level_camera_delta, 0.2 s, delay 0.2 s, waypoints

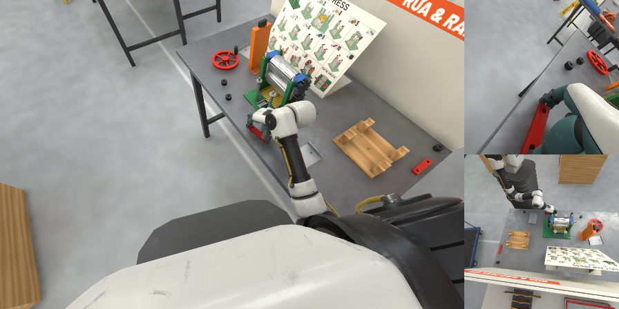R 105 624 417, 0 100 1, -66 -1 75, 84, tips 15 0 126, 24 99 126, 6 99 126, -10 40 64, -21 40 58. Base. Camera 638, 1 89 46, 100 -1 0

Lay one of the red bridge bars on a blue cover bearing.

R500472501500501501483t502537498i499477501m500482499r500500496l500500497 B499499500
